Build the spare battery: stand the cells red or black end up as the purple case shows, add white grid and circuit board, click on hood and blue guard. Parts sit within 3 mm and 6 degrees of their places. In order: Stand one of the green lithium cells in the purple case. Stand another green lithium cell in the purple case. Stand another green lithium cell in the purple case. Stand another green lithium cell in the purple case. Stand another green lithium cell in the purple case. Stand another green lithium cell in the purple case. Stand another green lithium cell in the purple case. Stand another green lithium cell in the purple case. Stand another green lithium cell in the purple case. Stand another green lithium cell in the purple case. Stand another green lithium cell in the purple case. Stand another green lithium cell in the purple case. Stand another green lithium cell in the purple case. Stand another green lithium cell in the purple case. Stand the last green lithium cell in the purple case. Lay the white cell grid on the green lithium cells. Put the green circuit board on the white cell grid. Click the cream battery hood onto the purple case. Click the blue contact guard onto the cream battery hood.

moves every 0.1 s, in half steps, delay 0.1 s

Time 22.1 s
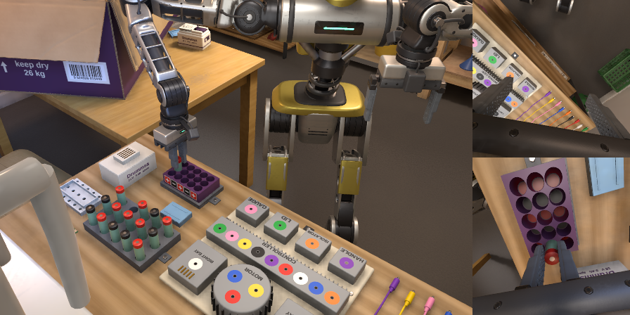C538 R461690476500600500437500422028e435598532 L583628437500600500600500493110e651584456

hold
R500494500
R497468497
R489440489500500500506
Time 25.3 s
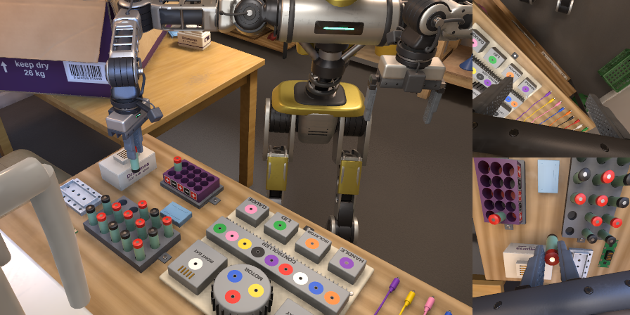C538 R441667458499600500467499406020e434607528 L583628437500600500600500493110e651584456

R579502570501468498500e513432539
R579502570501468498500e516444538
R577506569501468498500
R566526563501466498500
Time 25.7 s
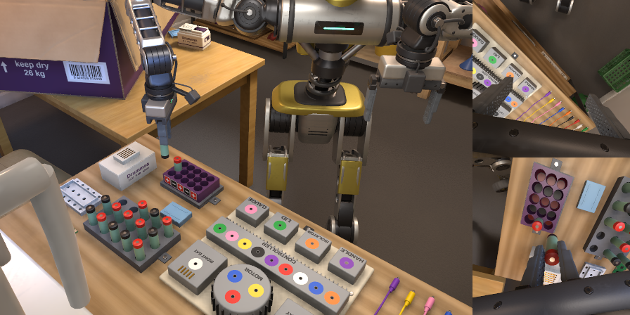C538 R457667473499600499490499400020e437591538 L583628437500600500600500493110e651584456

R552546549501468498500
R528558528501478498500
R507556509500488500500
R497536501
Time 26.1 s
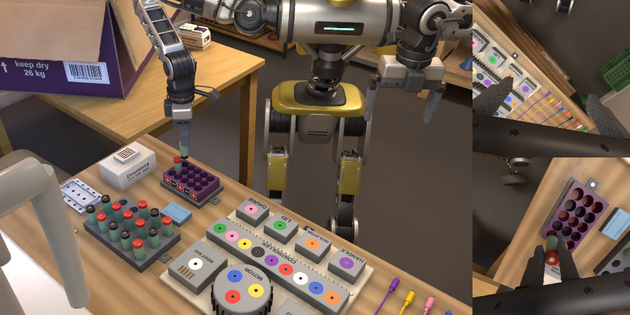C538 R466677482500600500510500400020e438587539 L583628437500600500600500493110e651584456

hold
hold
hold
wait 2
R498506499
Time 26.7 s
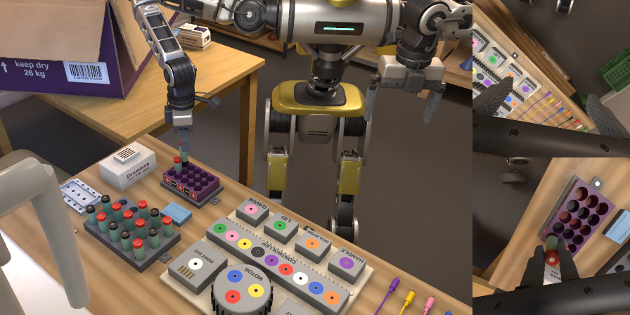C538 R466680482500600500511500401020e437589538 L583628437500600500600500493110e651584456

R497516501503500499500
R497530501
R500538500
R500540500
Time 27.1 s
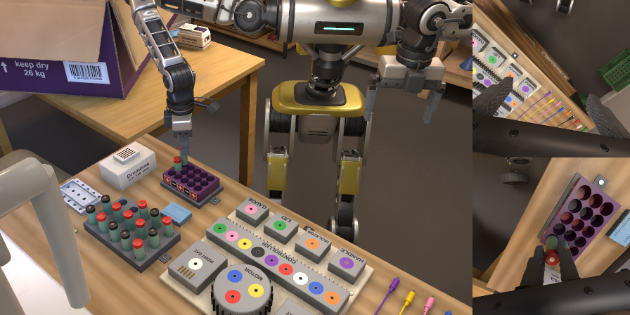C538 R465684482501600501511501401020e436592536 L583628437500600500600500493110e651584456

R500534500
R500520500
hold
hold
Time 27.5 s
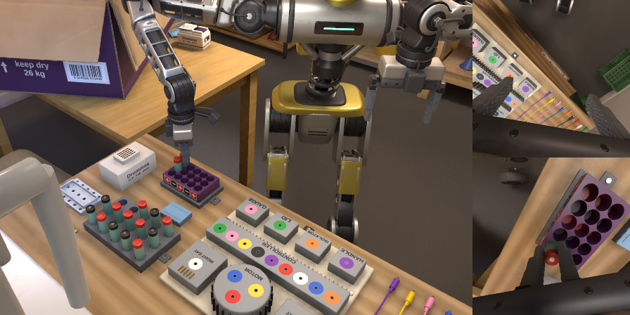C538 R466690482501600501511501401020e435596534 L583628437500600500600500493110e651584456

R500500500500500500510
R500500500500500500508
hold
hold
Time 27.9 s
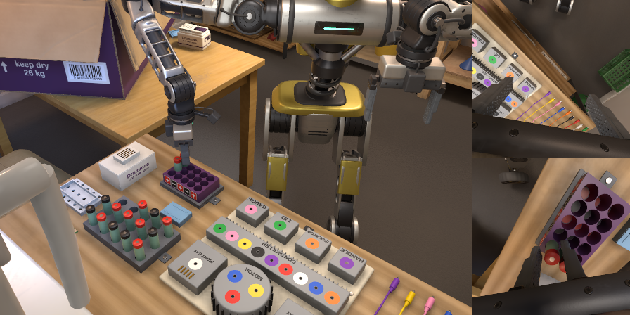C538 R466690482501600501511501401028e435596534 L583628437500600500600500493110e651584456

R500494500
R497466497500504500500
R494440487500512500506
R483442460500524500500
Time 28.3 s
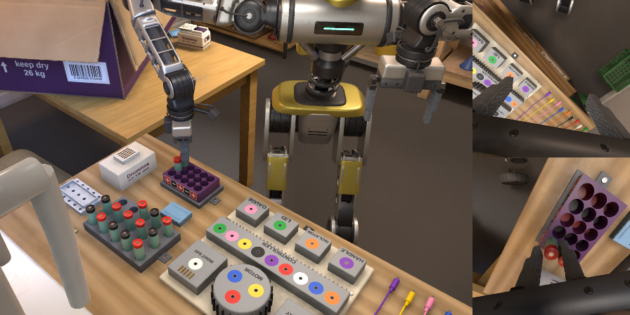C538 R465685481500600501508501400028e435594535 L583628437500600500600500493110e651584456

R471462429500532500500
R463482411500536500500
R460494408500538500500
R460502408499538502500
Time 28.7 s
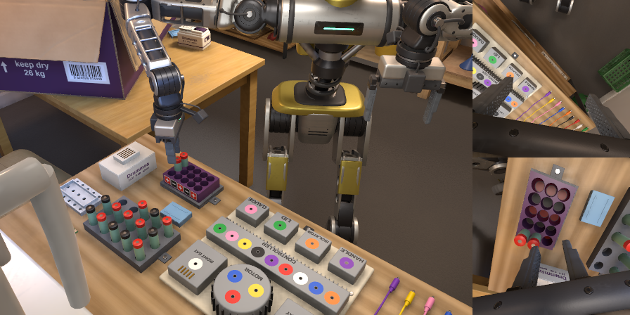C538 R459678466501600501485501401034e434601532 L583628437500600500600500493110e651584456

R460504406499538502500
R460504406499538502500
R460506408499538502500
R463526416499538502500
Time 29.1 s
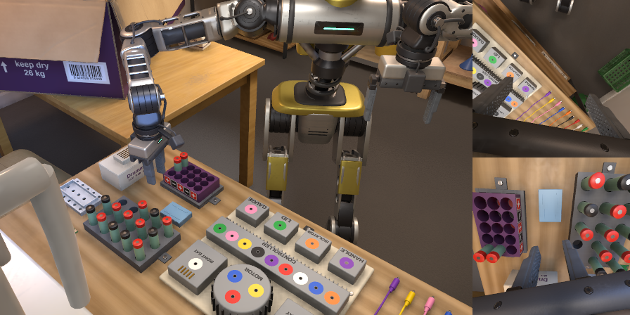C538 R450679447501600501458501409034e436622519 L583628437500600500600500493110e651584456

R469546429499536502500
R480558456499526504500
R491556484497514503500
R496538499
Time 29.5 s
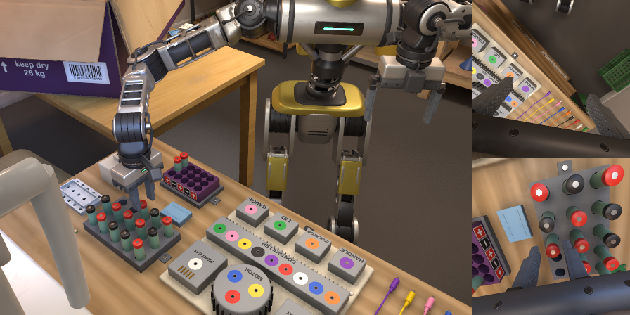C538 R445688434501600501438501421034e442633506 L583628437500600500600500493110e651584456

R498514499499502502500
hold
hold
R499500502500500500481
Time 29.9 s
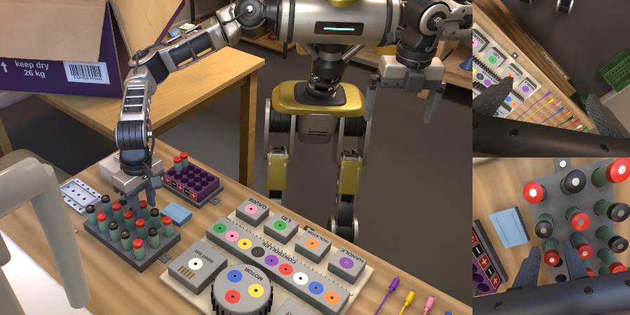C538 R445691434500600500437500422034e443634506 L583628437500600500600500493110e651584456

hold
hold
hold
R500494500500500500494
R500466500500504500500
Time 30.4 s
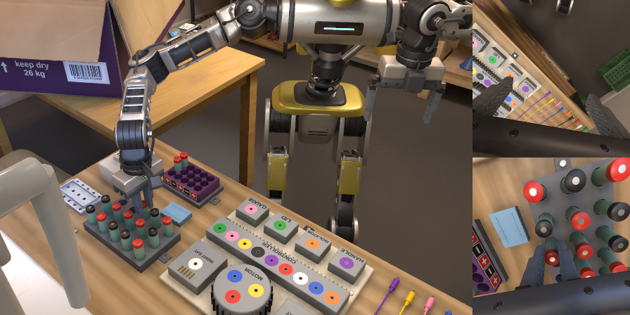C538 R445691434500600500437500422020e442634506 L583628437500600500600500493110e651584456

R500436500500512500500
R503414503500522500500
R506410513500532500500
R512422536500536500500
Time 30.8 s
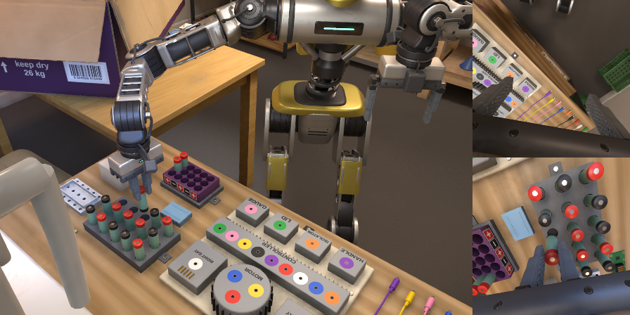C538 R445677435500600500428500430020e441631506 L583628437500600500600500493110e651584456

R520444561500538500500
R526470580500538500500
R529488588501538498500
R530500592501538498500
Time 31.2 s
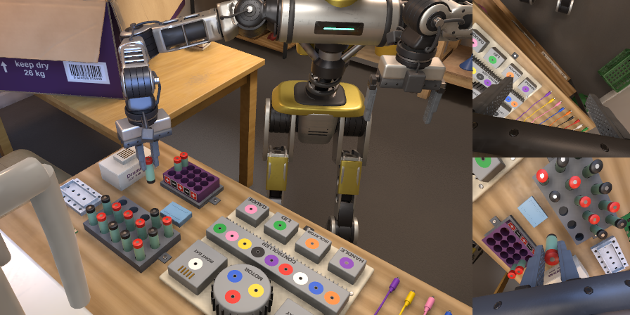C538 R450667448499600500412499453020e436622517 L583628437500600500600500493110e651584456

R530506590501538498500
R529524583501538498500
R523544570501536498500e509426538
R513558545501526498500
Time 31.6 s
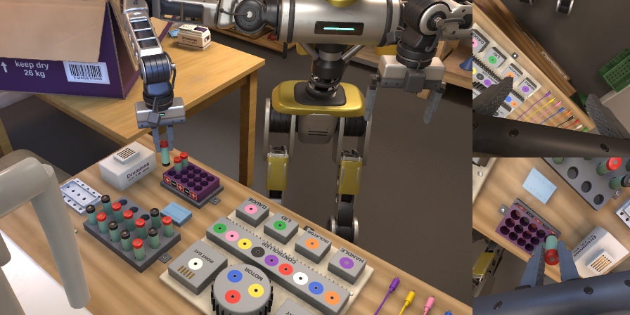C538 R456670467500600500402500479020e435599532 L583628437500600500600500493110e651584456

R503558520500516500500
R500538506
R500514500500502500500
hold
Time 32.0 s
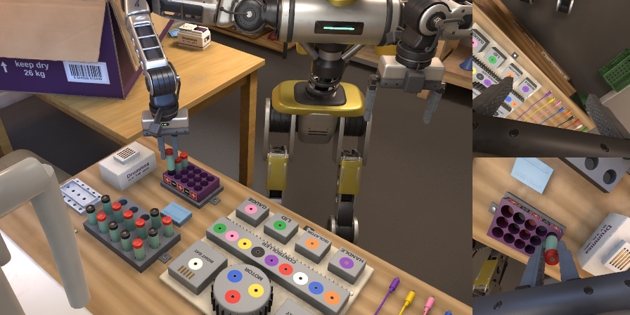C538 R457680471500600500401500489020e435597534 L583628437500600500600500493110e651583456

hold
R500504500
R499512502499500502500
R501528503
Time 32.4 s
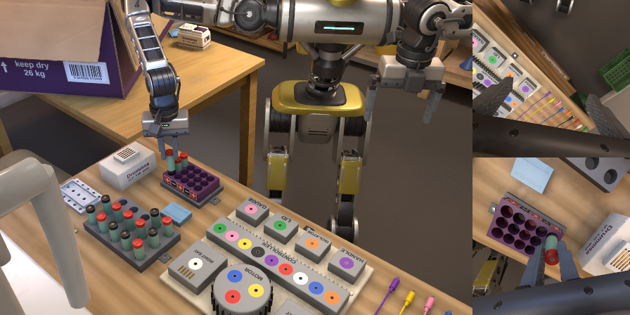C538 R457681471500600500401500489020e435597533 L583628437500600500600500493110e651583456

R502538501
R501540498
R498534499
R500520500
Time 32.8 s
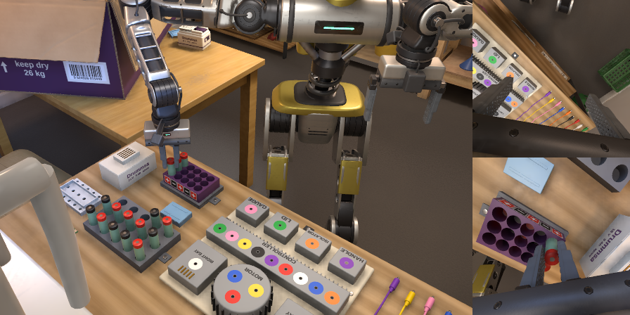C538 R457688471499600500401499489020e434601532 L583628437500600500600500493110e651583456

R500506500
hold
hold
R500500500500500500510
R500500500500500500508
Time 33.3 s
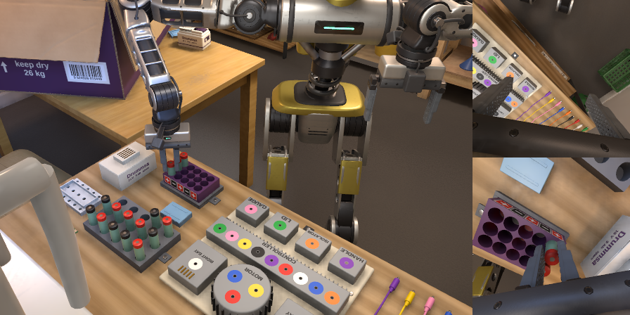C538 R457690471499600500401499489020e434602531 L583628437500600500600500493110e651583456

hold
hold
R501482498500498500500
R500452496500492500500
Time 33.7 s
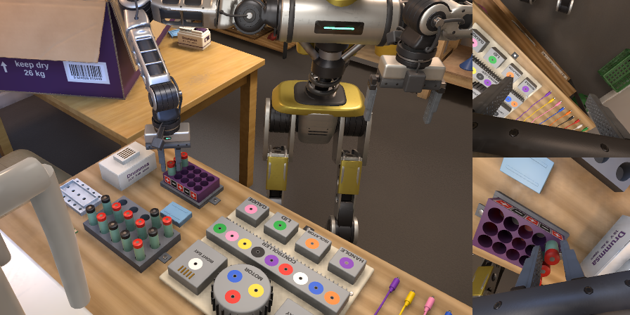C538 R457690471499600500401499489028e434602531 L583628437500600500600500493110e651583456

R498440478500482500506
R497450452502472501500
R493470427500466500500
R492488418501462498500
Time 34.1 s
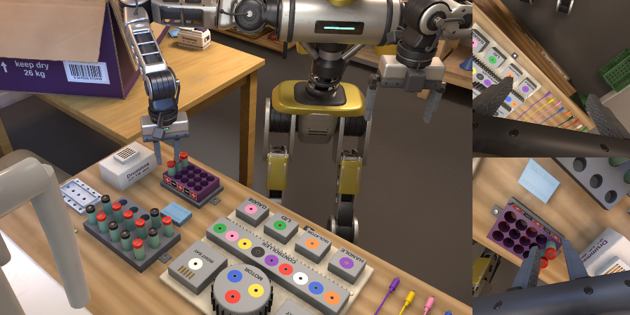C538 R456679464499600500403499474034e434603531 L583628437500600500600500493110e651583456

R492498414500462500500
R494502412500462500500
R494504414500462500500
R494506414499462502500
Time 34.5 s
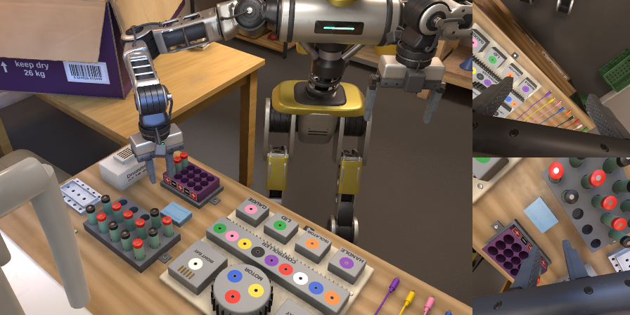C538 R455678445500600500414500448034e437623518 L583628437500600500600500493110e651583456

R493518421499462502500
R494536430500462500500
R495550449500468500500
R496558475497480501500
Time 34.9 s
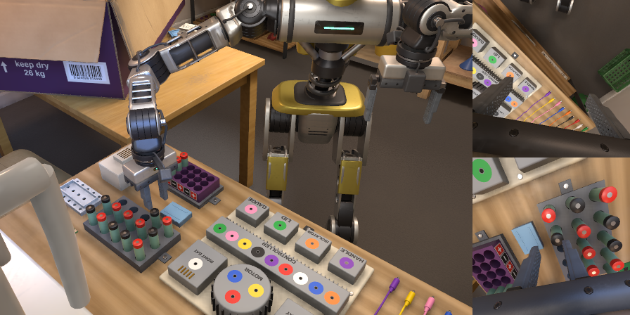C538 R454684430501600501432501427034e444633502 L583628437500600500600500493110e651583456

R498548495497490501500
R499524502
hold
hold
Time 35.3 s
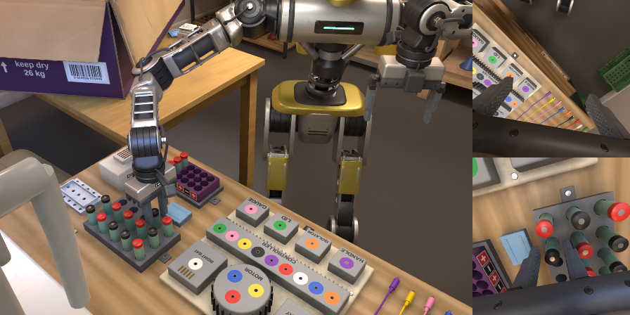C538 R453691428500600500437500422034e446636499 L583628437500600500600500493110e651583456

hold
R500500500500500500481
hold
hold
hold
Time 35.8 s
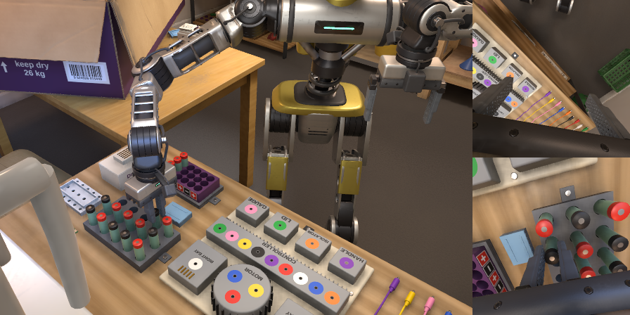C538 R453691428500600500437500422020e446636500 L583628437500600500600500493110e651583456

R500482500500500500494
R500450500
R500418504
R504400512
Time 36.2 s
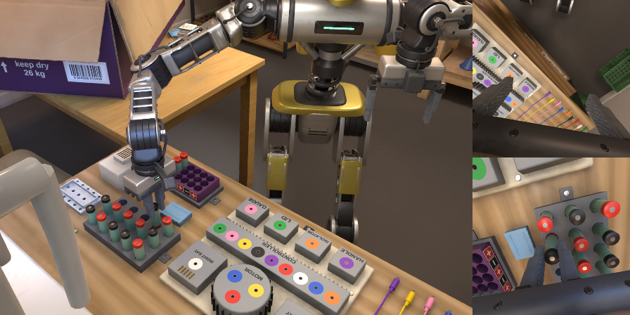C538 R453684428500600500437500422020e445634500 L583628437500600500600500493110e651583456

R510408536
R522436568
R530466592
R533486602
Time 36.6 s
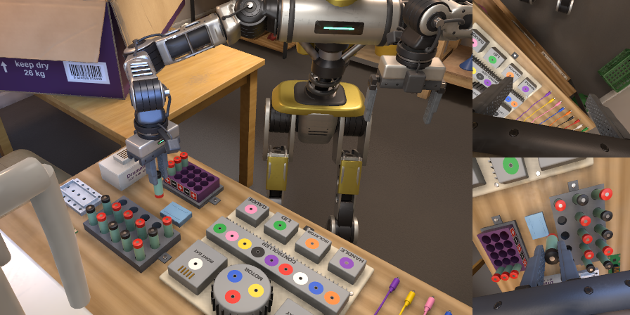C538 R457668438500600499437499422020e441627505 L583628437500600500600500493110e651583456

R536498605
R535502607
R533514602
R529534594
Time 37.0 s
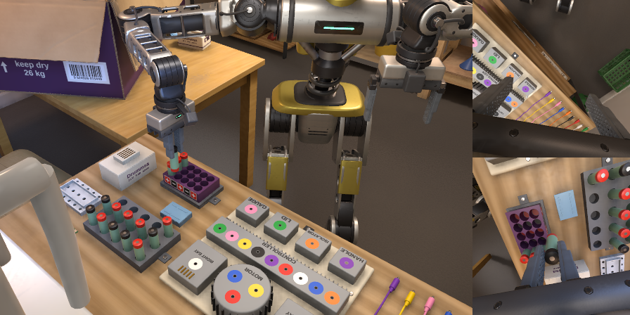C538 R463667460499600500437499422020e434613524 L583628437500600500600500493110e651583456

R518552571
R506560536
R498550510
R497526501
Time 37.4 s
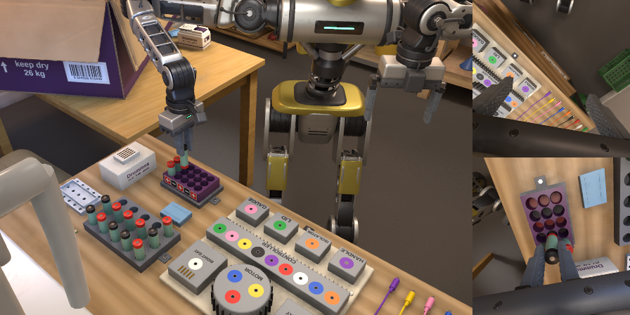C538 R467678472500600500437500422020e435599533 L583628437500600500600500493110e651583456

hold
hold
R500500500
R500504500
R499508502
